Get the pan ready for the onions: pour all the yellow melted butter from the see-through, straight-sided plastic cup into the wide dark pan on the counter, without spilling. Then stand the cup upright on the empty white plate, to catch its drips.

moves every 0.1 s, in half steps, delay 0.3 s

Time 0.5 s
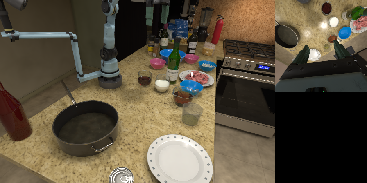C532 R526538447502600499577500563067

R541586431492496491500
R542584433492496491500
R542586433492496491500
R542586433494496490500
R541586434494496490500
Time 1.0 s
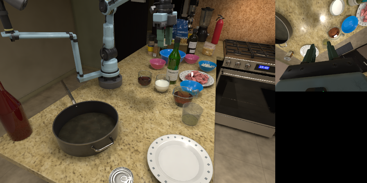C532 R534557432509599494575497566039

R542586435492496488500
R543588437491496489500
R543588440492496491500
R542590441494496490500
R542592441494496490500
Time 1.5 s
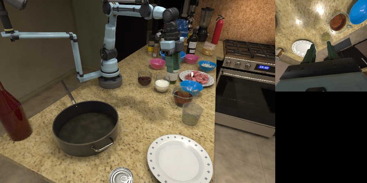C532 R545579416519598488573494569039

R540592448494498490500
R536586456494498492500
R530574467494498492500
R522554479
R512538490
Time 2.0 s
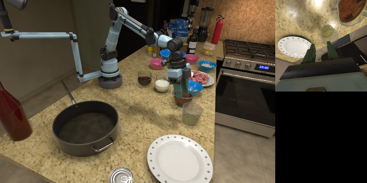C532 R557604400528595483570492571039

R507520496
hold
hold
R500500500
R503508500
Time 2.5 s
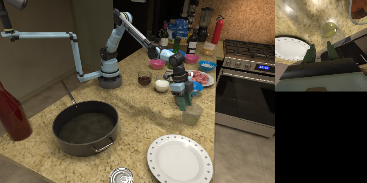C532 R560613397530594482569492572039

R510518499
R516534497
R519546492
R518552490
R516550491
R512538492
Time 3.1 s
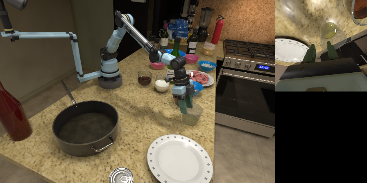C532 R563619397530594482569492572039

R507524496
R503510497
hold
R500500500
hold
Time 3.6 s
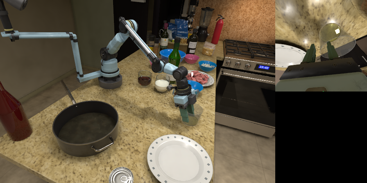C532 R565627395530594482569492572039

hold
R500500500500500500461
hold
hold
hold
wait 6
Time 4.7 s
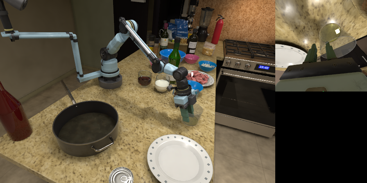C532 R565627395530594482569492572017

R497496500
R493490498
R482478494
R465464490
R446452486
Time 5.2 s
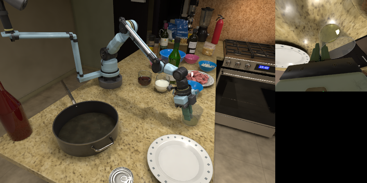C532 R565627395530594482569492572009

R428444483
R414440479
R404440477
R398444476
R397450477
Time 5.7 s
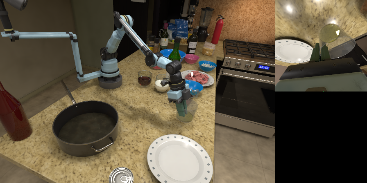C532 R553616392530594482569492572009

R392458478
R390466478500500500500
R387474481
R386482484
R385486485
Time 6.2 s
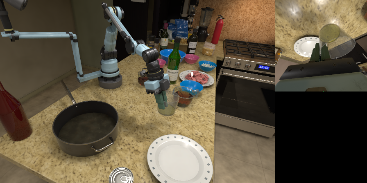C532 R527604386530594482569492572009

R384486483
R384484483501500507500
R382482482502500514500
R381484483503500521500
R378488483502500527500
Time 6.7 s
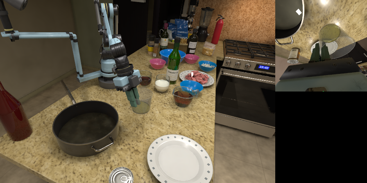C532 R498599382530594482569492572009

R376494484502500530500
R376500484502500533500
R376506484502500533500
R379512484502500533500
R392516487502502530500
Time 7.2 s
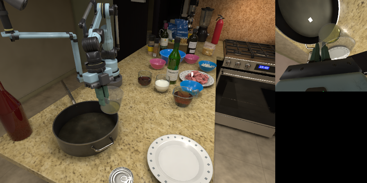C532 R470596378513598483569503572009

R412514489502502524500
R434510490501500517500
R457504492501500510500
R476502497500500506500
R490500498
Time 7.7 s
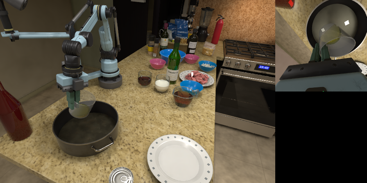C532 R440599374486598485566520572009

hold
hold
hold
hold
R500500500501500504500
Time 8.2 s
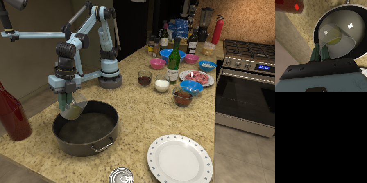C532 R436599373483597485565523572009

R500500500501500510500
R503502500501500520500
R503506500502500527500
R503514500503500534500
R504520499502500540500
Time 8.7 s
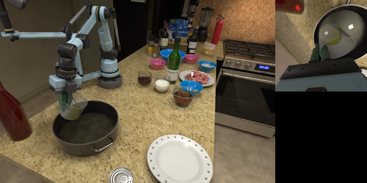C532 R436600373478597485564525572009

R507524499504500541500
R508524501502500540500
R510524499503500537500
R510520499503500534500
R510516499503500531500
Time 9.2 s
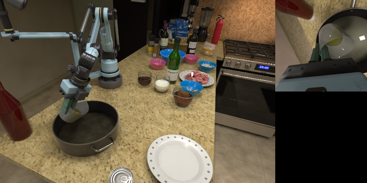C532 R437604373449585487553543573009

R508510501502500527500
R507506499501500523500
R507504499503500521500
R509502498503500521500
R510500499503500521500
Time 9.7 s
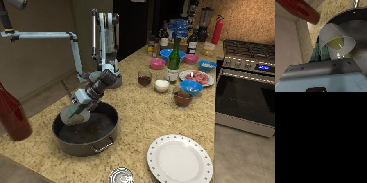C532 R439608373427568488539555574009

R510496499501500523500
R510492499501500523500
R510488499501500523500
R510486499502500524500
R513484500502500524500
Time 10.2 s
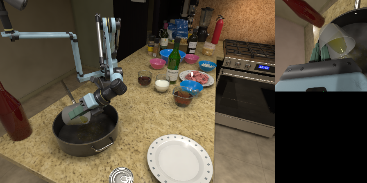C532 R441608373416553489528560575009

R513480500502500524500
R517474499502500530500
R520468499503500537500
R524468498504500541500
R523470499502500540500
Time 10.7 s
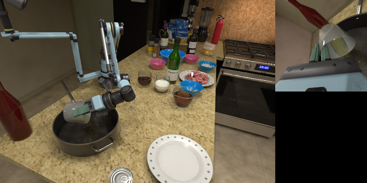C532 R444604373407534490515564576008

R520476499501500536500
R517480499502500530500
R513488500503502521500
R510494499500500513500
R504498499500500506500
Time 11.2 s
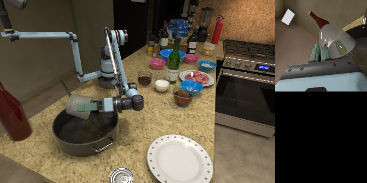C532 R450597373401505490495564577008

hold
hold
hold
hold
hold
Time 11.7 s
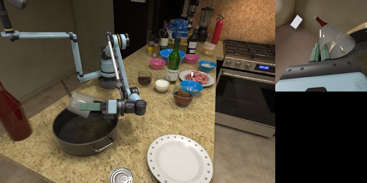C532 R452595372401494491489563577008

hold
hold
hold
hold
hold
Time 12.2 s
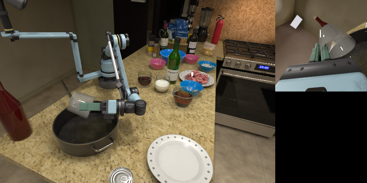C532 R451595372401494491489563577008

hold
hold
hold
hold
hold
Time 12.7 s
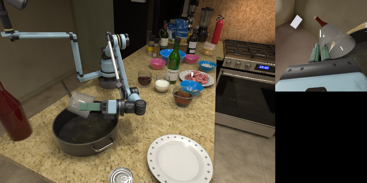C532 R451595372401494491489563577008

hold
hold
hold
hold
hold
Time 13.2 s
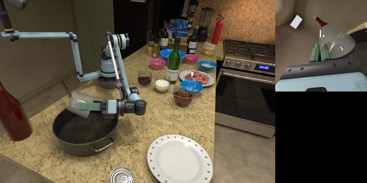C532 R451595372401494491489563577008

hold
hold
hold
hold
hold
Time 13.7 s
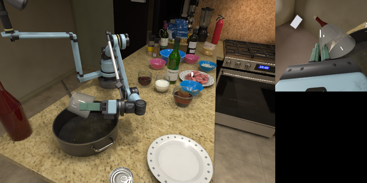C532 R451595372401494491489563577008

hold
hold
hold
hold
hold
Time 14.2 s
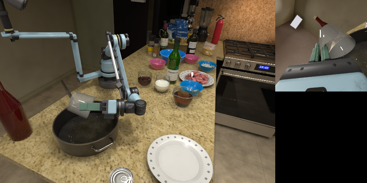C532 R451595372401494491489563577008

hold
hold
hold
hold
hold
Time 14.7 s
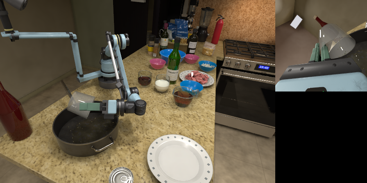C532 R451595372401494491489563577008

hold
hold
hold
hold
hold
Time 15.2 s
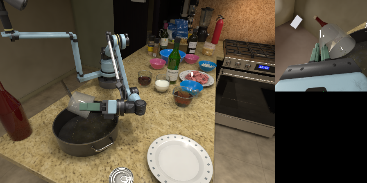C532 R451595372401494491489563577008

hold
hold
hold
hold
hold
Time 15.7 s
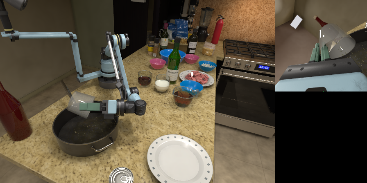C532 R451595372401494491489563577008

R498500501500500497500
R496498501499500490500
R492496499499500477500
R486496499498500467500
R483496499497500456500
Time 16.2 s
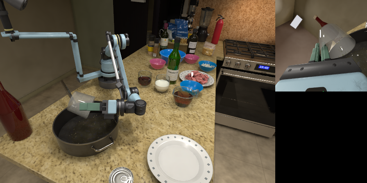C532 R451595373401495491490563577008

R484496500497500447500
R490498501496500443500
R499498498495500439500
R510498494495502439500
R525496489495504439500
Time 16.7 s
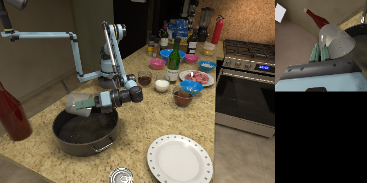C532 R448594372405530490512564576008

R540496485495506439500
R553494482494508440500
R567494480492510441500
R580494477491514440500
R596496471491516440500
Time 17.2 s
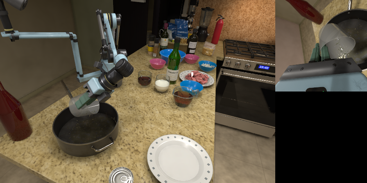C532 R453594370433574491547551572008

R609498465489518441500
R622504462486520444500
R631508460485522445500
R637518457482522447500
R637528454481522450500
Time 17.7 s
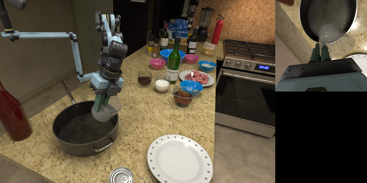C532 R476592363476597490576525560008

R634544454482522457500
R628556457484522466500
R618570460489520478500
R606582465492518488500
R588590470496516495500
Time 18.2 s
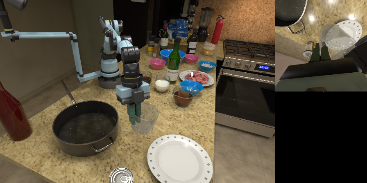C532 R510599352514596476591497542008

R568588479499512498500
R545576485
R529560491500502500500
R515540496
R509524498
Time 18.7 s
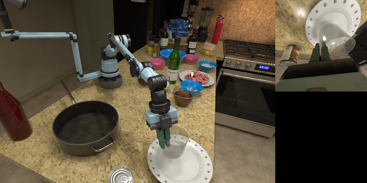C532 R532619345517594470595492529008

R502510499
hold
hold
hold
hold
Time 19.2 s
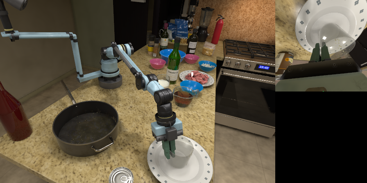C532 R535626344517594470595492529008

hold
hold
R500502500500502500531
hold
hold
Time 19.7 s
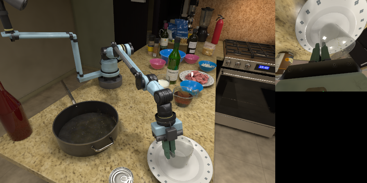C532 R535626344517594470595491529008

hold
hold
hold
R498494501
R497484505
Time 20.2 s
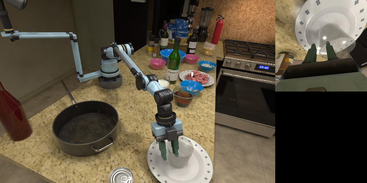C532 R535627344517594470596491528039

R492464512
R488438520
R485422526
R485418526
R487430522
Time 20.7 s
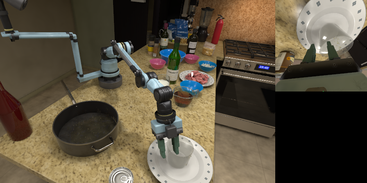C532 R534622345517594470596491528039

R490450516
R495472510
hold
hold
hold
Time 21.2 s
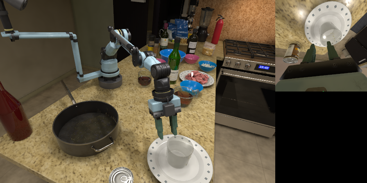C532 R531606351517594470596491528039

hold
hold
hold
hold
hold
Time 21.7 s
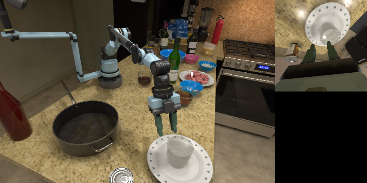C532 R531604351517594470596491528039

hold
hold
hold
hold
hold
